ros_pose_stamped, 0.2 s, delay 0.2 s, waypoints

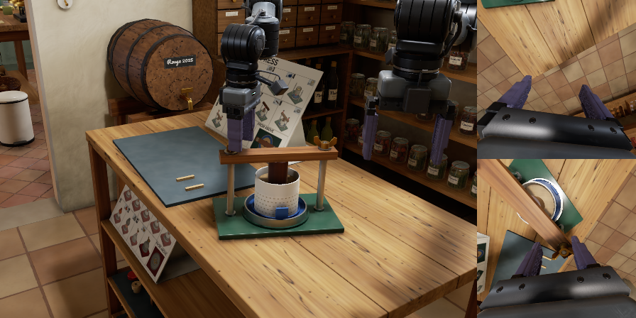R 343 -49 1019, -1 0 -100, 94 35 -1, 58. L 379 319 1110, 0 0 -100, -57 82 0, 94. Base. Camera 1065 595 1399, -68 -61 -40, -67 74 1
right_pose: {position: {x: 0.3431, y: -0.0491, z: 1.0189}, orientation: {x: -0.572, y: -0.820, z: 0.004, w: 0.002}}
right_gripper: {position: 0.0576}
left_pose: {position: {x: 0.3786, y: 0.3190, z: 1.1103}, orientation: {x: -0.297, y: 0.955, z: -0.002, w: 0.000}}
left_gripper: {position: 0.0940}
base: {forward: 0.0000, left: 0.0000, turn_left: 0.000}

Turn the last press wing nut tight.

right_pose: {position: {x: 0.3596, y: -0.0612, z: 1.0169}, orientation: {x: -0.572, y: -0.820, z: 0.003, w: 0.001}}
right_gripper: {position: 0.0578}
left_pose: {position: {x: 0.3784, y: 0.3193, z: 1.1103}, orientation: {x: -0.297, y: 0.955, z: -0.002, w: 0.000}}
base: {forward: -0.0001, left: -0.0002, turn_left: 0.000}
